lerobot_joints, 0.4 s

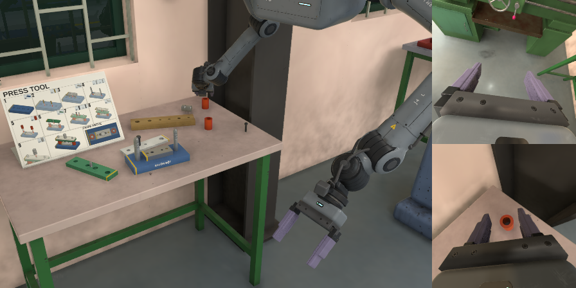R joints -49 5 28 84 40 -61 -92, -175 -596 81, -60 -48 -65, -62 78 0, 59. L joints 66 64 -123 94 14 -22 -89, 528 377 194, 73 -13 -67, -18 -98 0, 94. Torso joints 677. Base. Camera 1185 748 854, -64 -60 -48, -69 73 1
{"right_j1.pos": -48.7, "right_j2.pos": 5.1, "right_j3.pos": 27.7, "right_j4.pos": 83.7, "right_j5.pos": 40.1, "right_j6.pos": -61.4, "right_j7.pos": -92.4, "right_grip.pos": 62, "left_j1.pos": 66.2, "left_j2.pos": 63.7, "left_j3.pos": -123.2, "left_j4.pos": 94.3, "left_j5.pos": 14.1, "left_j6.pos": -21.6, "left_j7.pos": -89.4, "left_grip.pos": 100, "t1.pos": 677.1, "forward.pos": 0.0, "left.pos": 0.0, "turn_left.pos": 0.0}

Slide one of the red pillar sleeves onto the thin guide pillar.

{"right_j1.pos": -47.9, "right_j2.pos": 4.7, "right_j3.pos": 29.4, "right_j4.pos": 82.3, "right_j5.pos": 38.9, "right_j6.pos": -61.3, "right_j7.pos": -92.0, "right_grip.pos": 62, "left_j1.pos": 66.1, "left_j2.pos": 63.7, "left_j3.pos": -123.2, "left_j4.pos": 94.2, "left_j5.pos": 14.1, "left_j6.pos": -21.6, "left_j7.pos": -89.4, "left_grip.pos": 100, "t1.pos": 677.8, "forward.pos": 0.0, "left.pos": 0.0, "turn_left.pos": 0.0}
